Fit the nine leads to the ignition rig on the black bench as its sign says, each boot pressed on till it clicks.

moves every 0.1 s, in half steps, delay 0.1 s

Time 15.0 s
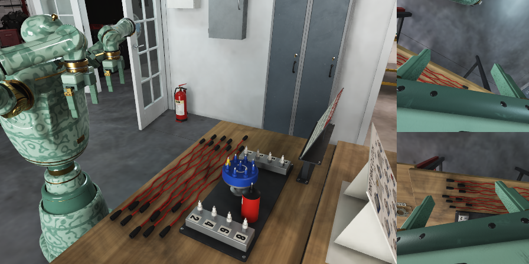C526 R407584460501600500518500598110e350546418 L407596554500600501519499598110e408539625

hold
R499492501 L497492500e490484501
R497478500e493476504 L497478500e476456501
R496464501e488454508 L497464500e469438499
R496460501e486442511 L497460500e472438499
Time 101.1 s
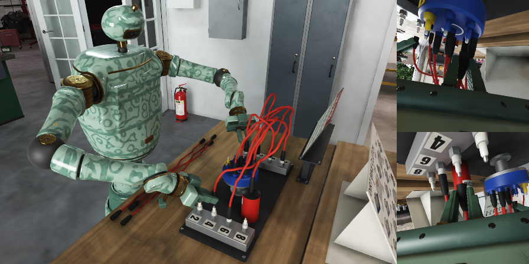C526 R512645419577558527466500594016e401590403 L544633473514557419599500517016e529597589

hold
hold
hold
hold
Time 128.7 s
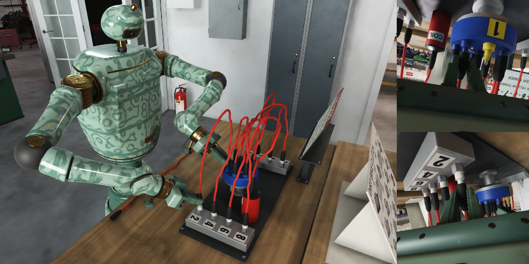C526 R501653426577557527467501594016e393592403 L526641460571557458551500586016e520590544

R499536501 L500536500506500506500e496508496
R499544501500498508500 L500544500505500509500e496508496
R500542500 L500544500507500510500
L500536500
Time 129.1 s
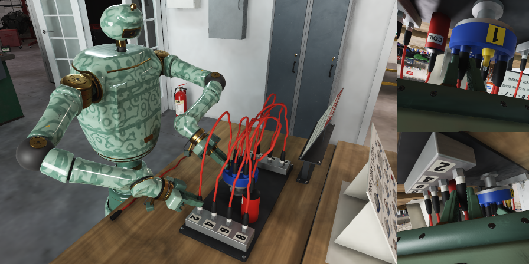C526 R501654426578557526467501594016e394593403 L526642460572556458550500586016e519590543

R499524501500498508500 L500524500505500509500
R499508501501498504500 L499508501503500506500
R499500501500498503500 L499500501501502504500
R499494501501498501500 L499492501500502503500
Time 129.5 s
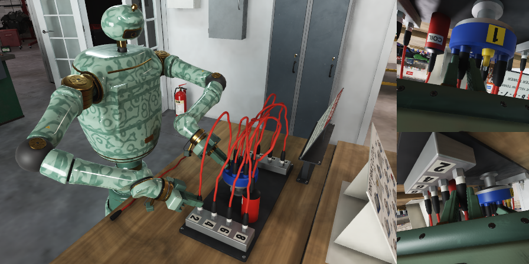C526 R501654426578557527467500594016e393593403 L526642460571557458551500586016e519591544

R499492501
R499492501500500500500
hold
hold
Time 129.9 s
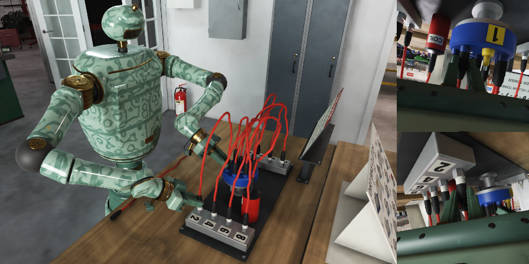C526 R501654426577558528466500594016e393592403 L526642460570558458551500586016e520590544

hold
R499492501500500497510 L499492501499498499510
R499492501500500497508 L499492501499498499508
hold
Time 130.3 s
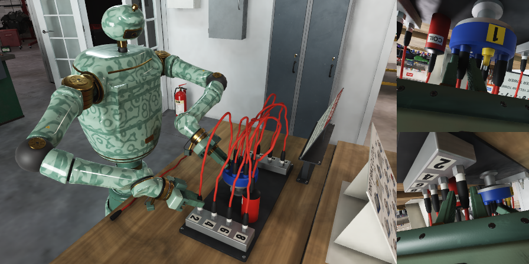C526 R501653426578557528466500594024e392592403 L527641459571557459550500586024e519590544

hold
R497500500 L497502503
R479488495 L481488512
R459474489499500501500 L463474524503502500500
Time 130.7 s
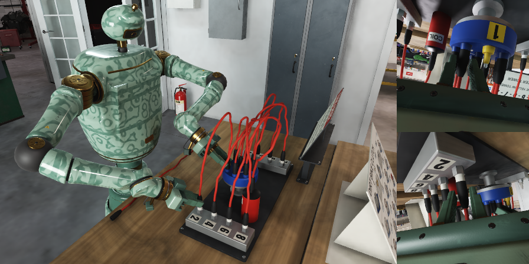C526 R499652425577557528466500594024e391592403 L525640460571557459550500586024e520590544

R442464483497498506500 L454466538507506502500e510480510
R438462484493496510500 L453468547513510502500e515470516
R448470492487492515500 L470478550521514505500
R462482500484490521500 L489490549530518508500
